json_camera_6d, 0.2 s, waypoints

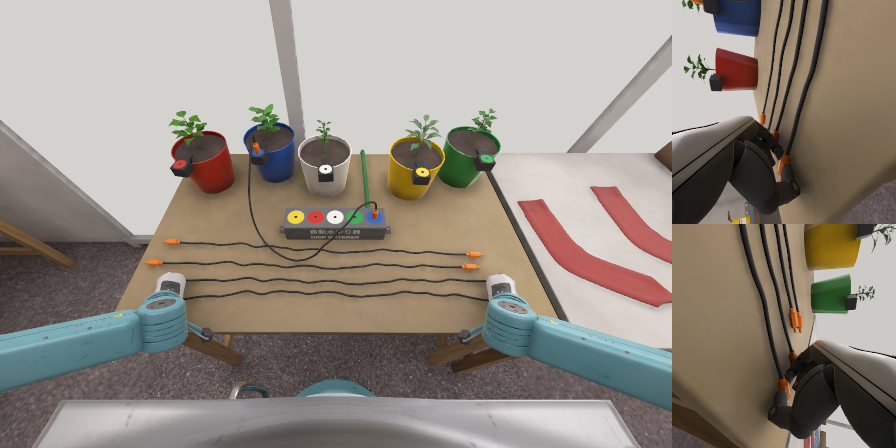R 406 187 596, 64 51 58, 12 -80 58, 4, tips 17 33 106, 18 61 107, 6 43 74. L -407 183 598, -64 51 58, 11 80 -58, 3, tips 18 -33 106, 18 -60 108, 6 -44 73. Base. Head 0 54. Camera 593, 0 -59 -81
{"right": {"position": [0.406, 0.187, 0.596], "rotation": [-0.759, 0.307, 0.574, 0.116, -0.804, 0.583], "gripper": 0.004, "thumb": [0.017, 0.033, 0.106], "index": [0.018, 0.061, 0.107], "middle": [0.006, 0.043, 0.074]}, "left": {"position": [-0.407, 0.183, 0.598], "rotation": [0.763, 0.308, 0.569, 0.111, 0.804, -0.585], "gripper": 0.003, "thumb": [0.018, -0.033, 0.106], "index": [0.018, -0.060, 0.108], "middle": [0.006, -0.044, 0.073]}, "base": [0.000, 0.000, 0.000], "head": [0.000, 0.941]}

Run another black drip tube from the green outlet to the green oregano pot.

{"right": {"position": [0.406, 0.189, 0.597], "rotation": [-0.759, 0.310, 0.572, 0.114, -0.802, 0.587], "gripper": 0.000, "thumb": [0.019, 0.045, 0.099], "index": [0.021, 0.048, 0.100], "middle": [0.006, 0.043, 0.072]}, "left": {"position": [-0.407, 0.184, 0.599], "rotation": [0.763, 0.311, 0.567, 0.110, 0.802, -0.587], "gripper": 0.000, "thumb": [0.020, -0.046, 0.098], "index": [0.021, -0.047, 0.099], "middle": [0.006, -0.044, 0.071]}, "base": [0.000, 0.000, 0.000], "head": [0.000, 0.941]}
